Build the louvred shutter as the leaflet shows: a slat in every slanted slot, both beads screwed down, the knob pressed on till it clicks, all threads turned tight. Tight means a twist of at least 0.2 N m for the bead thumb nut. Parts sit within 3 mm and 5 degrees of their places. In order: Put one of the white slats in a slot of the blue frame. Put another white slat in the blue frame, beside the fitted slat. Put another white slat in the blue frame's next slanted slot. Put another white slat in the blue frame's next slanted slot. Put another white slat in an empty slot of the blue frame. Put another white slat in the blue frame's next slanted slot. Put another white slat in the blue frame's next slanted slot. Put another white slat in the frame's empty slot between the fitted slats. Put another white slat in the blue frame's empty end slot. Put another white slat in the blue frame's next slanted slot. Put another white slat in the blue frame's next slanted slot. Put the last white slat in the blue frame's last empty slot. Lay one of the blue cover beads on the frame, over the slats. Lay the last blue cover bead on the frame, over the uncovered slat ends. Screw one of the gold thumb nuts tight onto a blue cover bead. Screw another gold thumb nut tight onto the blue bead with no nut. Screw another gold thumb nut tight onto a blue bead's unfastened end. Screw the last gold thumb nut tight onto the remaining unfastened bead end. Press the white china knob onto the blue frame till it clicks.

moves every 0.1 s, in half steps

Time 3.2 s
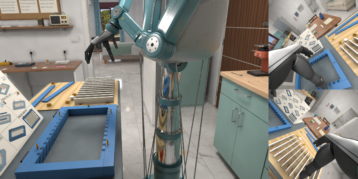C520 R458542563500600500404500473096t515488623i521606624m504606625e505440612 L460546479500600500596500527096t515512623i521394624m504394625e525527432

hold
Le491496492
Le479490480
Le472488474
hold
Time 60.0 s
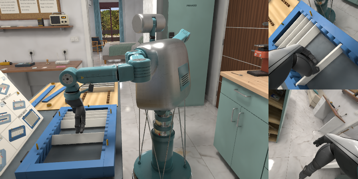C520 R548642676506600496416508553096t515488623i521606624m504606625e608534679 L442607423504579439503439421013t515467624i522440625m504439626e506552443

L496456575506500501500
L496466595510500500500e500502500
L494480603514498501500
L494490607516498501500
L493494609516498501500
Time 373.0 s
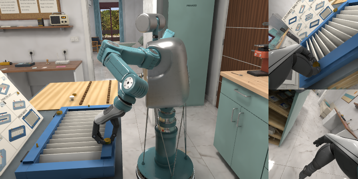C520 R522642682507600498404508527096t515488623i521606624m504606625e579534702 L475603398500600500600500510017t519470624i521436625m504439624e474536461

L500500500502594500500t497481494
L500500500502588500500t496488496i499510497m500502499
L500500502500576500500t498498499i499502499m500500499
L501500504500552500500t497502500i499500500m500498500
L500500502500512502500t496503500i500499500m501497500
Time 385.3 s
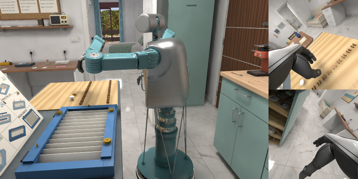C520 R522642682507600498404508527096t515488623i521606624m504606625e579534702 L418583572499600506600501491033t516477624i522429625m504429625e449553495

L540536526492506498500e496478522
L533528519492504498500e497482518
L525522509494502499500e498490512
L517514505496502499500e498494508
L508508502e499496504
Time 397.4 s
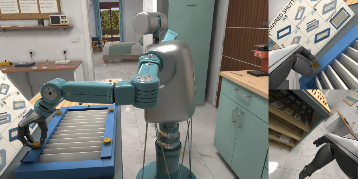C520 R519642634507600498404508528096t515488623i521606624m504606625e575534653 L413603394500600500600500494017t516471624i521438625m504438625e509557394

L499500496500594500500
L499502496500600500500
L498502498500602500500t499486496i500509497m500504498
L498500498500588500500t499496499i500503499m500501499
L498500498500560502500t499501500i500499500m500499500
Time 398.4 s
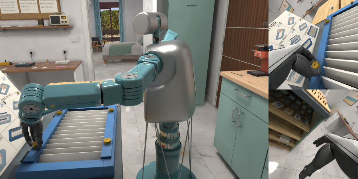C520 R519642634507600498404508528096t515488623i521606624m504606625e575534653 L413604393501600499582498443026t517475624i521433626m504434625e499556396

L500496502502402502500t498503500e566510486
L500498502502406502500t499500500i500499500
L500500502502408502500
L500500502500408502500
L498500500500404502500e482500501
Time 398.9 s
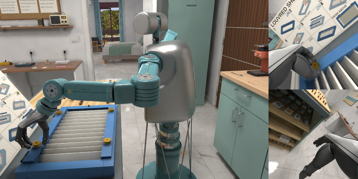C520 R519642634507600498404508528096t515488623i521606624m504606625e575534653 L413603394501600500597499526033t516477624i521429625m504429625e509556394

L498500500500398500500t499498500i500501500m500501500
L498498500500392500500t499495500i500504500m500504500
L498500500500390500500
L498500500498406500500t500496500i500504500m500504500
L500500498498432500500t500496500i500504500m500504500
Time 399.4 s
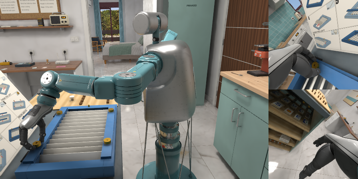C520 R518642634507600498404508528096t515488623i521606624m504606625e575534653 L413603394499600500538500592025t515473624i521433625m504433625e494555397

L502500498498482498500t500496500i500504500m500504500
L502500500500530498500t500501500i500504500m500504500
L500502500500570498500i500504500m501500500
L500502498500596500500t500493498i500503499m501501499e576508478
L502500500500606500500t501484496i500507498m501502499
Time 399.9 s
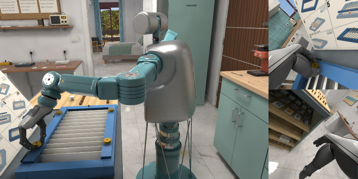C520 R519642634507600498404508528096t515488623i521606624m504606625e575534653 L413603394501600500565500576022t515473624i521437626m504436625e501555395

L502500500502606500500t501477493i499510496m500505498
L500500500502602500500t501480494i499512496m500505498e542510494
L498498498502596502500i499513496m500506498
L498498498502594502500
L498498498500592502500
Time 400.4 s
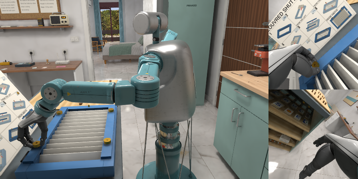C520 R519642634507600498404508528096t515488623i521606624m504606625e575534653 L413603394501600500600499496018t516470624i521436625m504438624e509557394

L498500500500594500500
L498500500502600500500
L498500500502604500500t500486496i500510497m500503499
L498498500502588500500t500495499i500503499m500501500
L498498500500564500500t500501500i500499500m500499500
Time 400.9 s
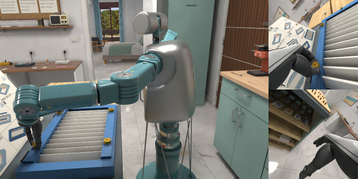C520 R518642634507600498404508528096t515488623i521606624m504606625e575534653 L413603394500600500562500422018t516471624i522436625m504438624e491555398

L498498502500522500500t500501500m500499500
L498500502500480500500t499502500i500499500m500498500
L500500500498438500500t499502500i500498500m500497500
L500500498500408500500t499504500i500495500m500494500e593518473
L500498500500398502500t499505500m500494501
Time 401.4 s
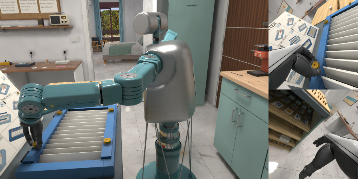C520 R519642634507600498404508528096t515488623i521606624m504606625e575534653 L413603394501600499581499442026t516474625i521433626m504434625e499556396

L500498502502402502500t499503500e568510487
L500498502502406502500
L500498502502408502500m500499500
L500500500500408500500e504496499
L500500500500404500500
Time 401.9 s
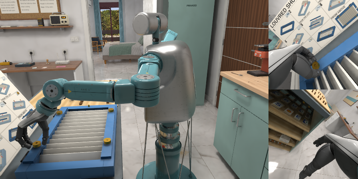C520 R519642634507600498404508528096t515488623i521606624m504606625e575534653 L413603394501600500597499524033t515477625i521430626m504430625e509556394

L498500500500398502500t500497500i500502500m500502500
L498500500500392500500t500494500i500506500m500505500
L498500498500390500500m500505500
L498500498498404500500t500495500i500506500m500505500
L500502500498428498500t500500499i500506500m500505500
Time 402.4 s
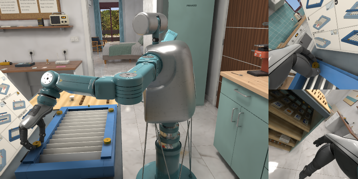C520 R518642634507600498404508528096t515488623i521606624m504606625e575534653 L413603394499600500539500592022t515473625i521435626m504435625e494555397

L502500500500476498500i500506500m500505500
L502502500500526498500t500497499i500502499m500501499
L502502500500568498500t501489498i499506498m500503498
Re500500502 L502502500500594498500t502481496i499510496m500504498e573506480
L502500500500606500500t501480494i499513495m500506497
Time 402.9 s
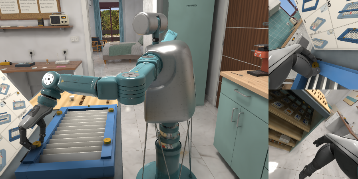C520 R519642634507600498404508528096t515488623i521606624m504606625e575534653 L413603394501600500564499577018t516471624i521438626m504437625e500555395

L502502498502606500500
L500502498500602500500i499513495m501507497
L501500496500598502500m501506498e519506498
L501500496502594502500t499481494i499513496
L499500496502592502500
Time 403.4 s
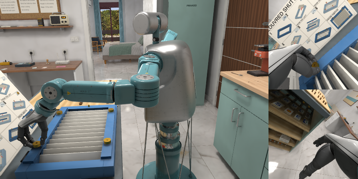C520 R519642634507600498404508528096t515488623i521606624m504606625e575534653 L413603394501600500600499497017t516470624i521438625m504437625e509557394

L499500496500592502500
L499500496500600500500
L497500495500604500500t499485496i500511497m500505499
L496500497502590502500t499494499i500504499m500502500
L496500497502570502500t500501500i499500500m500499500
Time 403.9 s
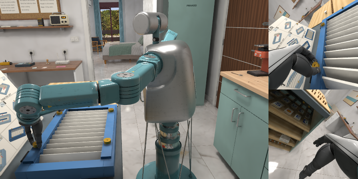C520 R519642634507600498404508528096t515488623i521606624m504606625e575534653 L414603394501600500563500423018t517471624i522438626m504437625e492555398

L496500497500540500500i499499500
L496500499500516500500t499502499i499499499m500498499
Lt499502500i500498500m500497500
Lt498504500i500494500m500494500
Lt498505500i500492499
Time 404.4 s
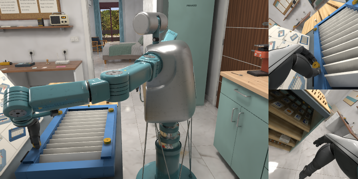C520 R519642634507600498404508528096t515488623i521606624m504606625e575534653 L413603394500600500548500412025t517474624i521434626m504433625e485554401

Li500494499m500496500
Lt499502500i500498500
L500502500500490500500t499500500
L500502500500476500500
L502502498500448500500
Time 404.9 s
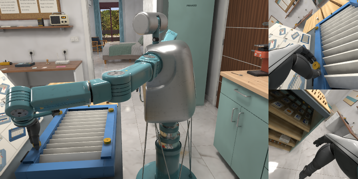C520 R518642634507600498404508528096t515488623i521606624m504606625e575534653 L413603394501600500555500417033t515478624i521429626m504430625e488554399

L502500498500416500500
L502500498500402500500e593516473
L500498500500404502500
L498498502500408502500e555506490
L500498502500408502500
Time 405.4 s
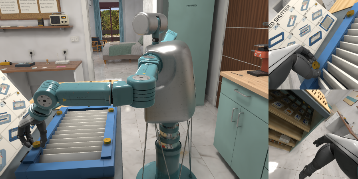C520 R518642634507600498404508528096t515488623i521606624m504606625e575534653 L413603394501600499598499482033t515478624i521429626m504430625e507557394

L500500502500408502500
L500500500500406502500
L498498500502402502500
L498500500500396500500t500496500i500505500m500504500
L498500500500390500500t500495500i500506500
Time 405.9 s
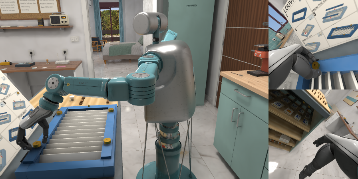C520 R519642634507600498404508528096t515488623i521606624m504606625e575534653 L413603394500600500576499565032t515477624i521430626m504430625e504555395

L498500500500396500500i500506500m500504500
L500500498498414500500t500496500i500506500m500504500
L502500498498450498500t500496500i500506500m500504500
L500500500498502498500t500501500i500501500m500504500
L500502500500548500500m500504500
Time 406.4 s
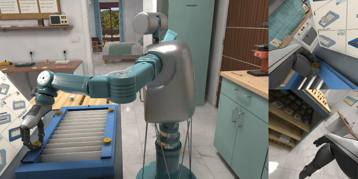C520 R518642634508600498404508528096t515488623i521606624m504606625e575534653 L413603394500600500531500595021t515473625i521437626m504437625e492555398

Re500502500 L502502500500582500500m500505500e567506480
L502500500500600498500t500492498i500507498m500500499
L500500502502606500500t501484497i500512497m500502499
L500500502502604500500t502479494i499517495m500504498
L500500502502598500500m500505498e531508496
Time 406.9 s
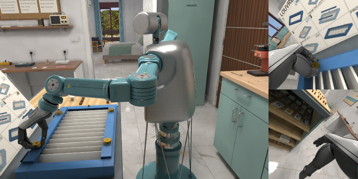C520 R519642634507600498404508528096t515488623i521606624m504606625e575534653 L413603394501600500592499539018t514471624i522436626m504439625e508555394

L500500500502594500500t503481494i499517494
L500500500500592502500m501505498
L500500500500592502500
L500500500500596500500
L500500500500604500500
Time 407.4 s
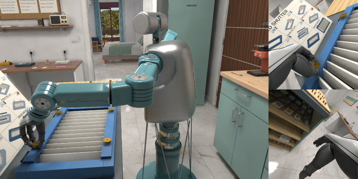C520 R519642634507600498404508528096t515488623i521606624m504606625e575534653 L413603394500600500590500456017t514471624i522437626m504440624e503556395

L500500500500598500500t502489497i499509497m500502499
L500500500500580500500t500499500i500501500m500501500
L500498500500548500500t500501500i500499500m500499500
L500500500498504500500t500502500i500499500m500498500
L500500500498460500500i500498500m500497500
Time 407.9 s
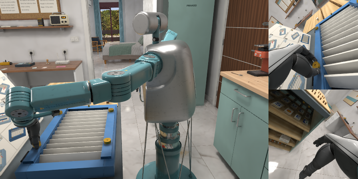C520 R518642634507600498404508528096t515488623i521606624m504606625e575534653 L413603394500600500554500416021t514473624i522435626m504438625e487554399

L502500498498424500500t500502500i500497500m500497500
L502500500500404500500t500506500i500493499m500493500e593516471
L500498500500402502500t500504500i499495499m500493500
L498498502500406502500t501502500
L500498502502408502500e540500493
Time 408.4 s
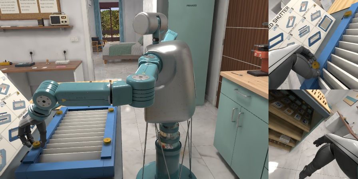C520 R519642634507600498404508528096t515488623i521606624m504606625e575534653 L413603394501600499598499479032t514477624i521429625m504430625e507556394

L500500502502408502500
L500500500500408502500
L500500500500402500500m500500501
L498498500500396502500t500496500i500503500m500502501
L498500500500392502500t500494500i500505500m500504500
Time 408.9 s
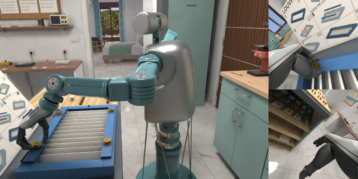C520 R519642634507600498404508528096t515488623i521606624m504606625e575534653 L413603394500600500579500562032t515476624i521429625m504430625e505555394

L498500500500394500500m500505500
L498500500498410498500t500495500i500505500m500506500
L500500500498440498500t500498500i500505500m500505500
L500500498498492500500t500501500i500505500m500505500
L502502498500538500500t501496499i500502499m500502499
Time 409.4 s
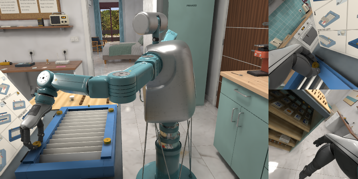C520 R518642634508600498404508528096t515488623i521606624m504606625e575534653 L413603394500600500529500596021t515473625i521436626m504436626e492554398

L502502500500576498500t501487496i499506498m500503498e561504479
L500502502500600498500t501479494i499509497m500504498
L500500500502608500500t501480494i499511497m500505498e574508484
L500498498502606500500i500511496m500506498
L500500498502600500500t500482494i500512496
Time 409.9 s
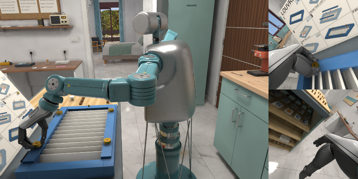C520 R519642634507600498404508528096t515488623i521606624m504606625e575534653 L413603394501600500591499542018t516470624i521436625m504437625e508555394

L498500498500594502500
L498498498502592502500e492510500
L498498498502592500500
L498500498502594500500
L498500500500600500500
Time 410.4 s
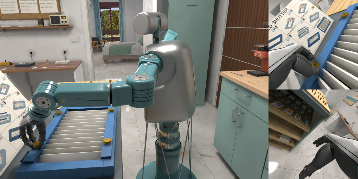C520 R519642634507600498404508528096t515488623i521606624m504606625e575534653 L413603394501600500591499460017t516470624i522437625m504437625e504557395

L498500500500602502500t499488497i499507498m501504499
L496498499502586500500t500497500i500502500m500501500
L496498499502556500500t500501500i500499500m500499500
L498500500500512500500t500501500i500499500m500499500
L500500500500470500500t499501500i500498500m500497500
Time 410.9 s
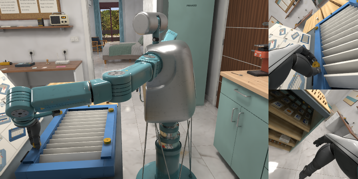C520 R518642634507600498404508528096t515488623i521606624m504606625e575534653 L413603394500600500554500416021t518472625i522435625m504436625e487554399

L500500500500430500500t499502500i500498500m500497500
L500500500500406500500t499505500i500495500m500494500e591514473
L500498500500402500500i499494500m500495500
L500498502500406502500t499503500i499496500e561506487
L500498502502408502500i499499500
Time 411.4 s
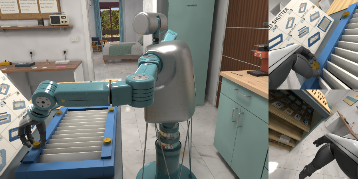C520 R518642634507600498404508528096t515488623i521606624m504606625e575534653 L413603394501600499597499476032t516477625i522429625m504430625e507557394

L500498502502410502500
L500500500500408500500
L498500500500404500500
L498500500500398500500t499496500i500502500m500502500e458502504
L498500500500392500500t499494500i500505500m500505500
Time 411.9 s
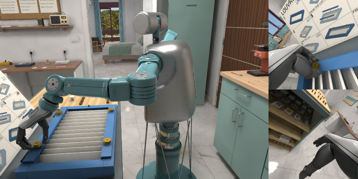C520 R519642634507600498404508528096t515488623i521606624m504606625e575534653 L413603394501600500581499558031t516476625i521430625m504430625e505555394

L498500500500390500500t500494500i500505500
L500500498498406500500t500494500i500505500m500505500
L500500498498430500500t500499500i500505500m500505500
L500500498498460500500i500505500m500505500
Li500501500m500503500
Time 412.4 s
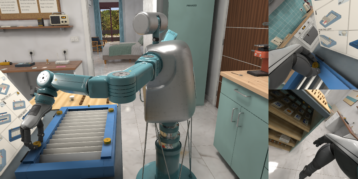C520 R518642634507600498404508528096t515488623i521606624m504606625e575534653 L413603394499600500523500597021t514473625i521437626m504437626e490555398

L502500500500496498500t501489498i500504499m501502499
Lt502482495i499508497m501503498
Lt503476493i499512496m501506497
L500502500500512500500t502479493m500507497
L500500498500532500500t502479493i499513496m500508497
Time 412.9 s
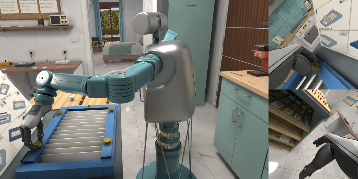C520 R518642634507600498404508528096t515488623i521606624m504606625e575534653 L413603394500600500524500597018t515470625i521437625m504437625e490555398

L500500498500560500500
L500500498500586500500
L500500498500602500500e577506480
L500500498500606500500
L500500498502604500500
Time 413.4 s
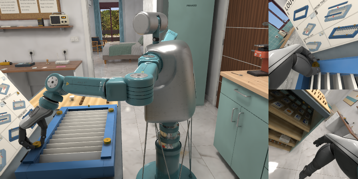C520 R519642634507600498404508528096t515488623i521606624m504606625e575534653 L413603394501600500584500554017t516470625i521437626m504438625e506555394

L500500498502600500500
L500500498500594502500e504506499
L498500498500592502500t499479493
L498500498502592500500
L498500498502596500500
